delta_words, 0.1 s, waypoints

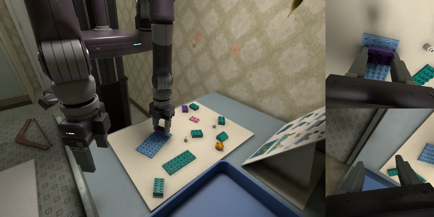R -158 297 265, 0 100 0, 10 0 99, 64. L 1 437 534, 0 100 -1, 86 0 -52, 46. Base. Camera 1269, 1 53 85, 100 -1 0

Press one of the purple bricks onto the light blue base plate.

R right 1 tipaway 0 L left 3 down 1 near 2 cw 1 close 10 B501500500
